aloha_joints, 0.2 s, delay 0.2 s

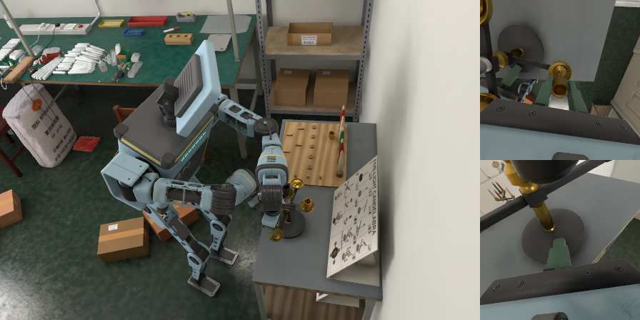R joints 106 -15 -128 92 -140 97 -39, 462 48 32, 81 -25 -54, -29 -96 0, 0. L joints 111 -7 -87 58 -92 92 -108, 532 -85 173, -1 0 -100, 13 -99 0, 29. Torso joints 444. Base. Camera 950 -772 1445, -41 54 -73, 86 49 -12
[1.934, -0.126, -1.525, 1.007, -1.610, 1.604, -1.880, 0.26, 1.842, -0.268, -2.230, 1.600, -2.450, 1.692, -0.687, 0.00, 0.444, 0.000, 0.000, 0.000]

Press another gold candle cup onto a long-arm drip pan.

[1.918, -0.132, -1.535, 0.996, -1.621, 1.587, -1.885, 0.13, 1.829, -0.259, -2.238, 1.581, -2.444, 1.653, -0.701, 0.00, 0.443, 0.000, 0.000, 0.000]
